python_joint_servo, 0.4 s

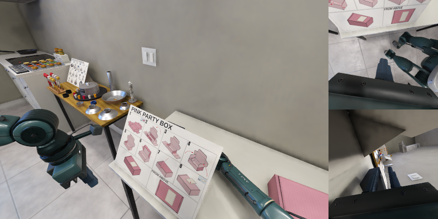R joints 26 21 -34 68 -48 39 -12, 581 -62 867, 53 85 0, 3 -2 100, 27. L joints 119 66 -124 133 102 -65 0, 327 202 981, -1 -25 -97, -87 -48 14, 0. Torso joints 412. Base. Camera 118 -1 1360, 84 -1 -55, -1 -100 0
right.servo_j([0.448, 0.372, -0.591, 1.181, -0.831, 0.676, -0.208])
right.gripper.move(0.027)
left.servo_j([2.080, 1.159, -2.160, 2.318, 1.779, -1.132, -0.003])
left.gripper.move(0.000)
torso.move(0.412)
base.move(0.000, 0.000, 0.000)

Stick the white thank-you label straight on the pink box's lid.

right.servo_j([0.516, 0.273, -0.607, 1.041, -0.830, 0.687, -0.232])
right.gripper.move(0.024)
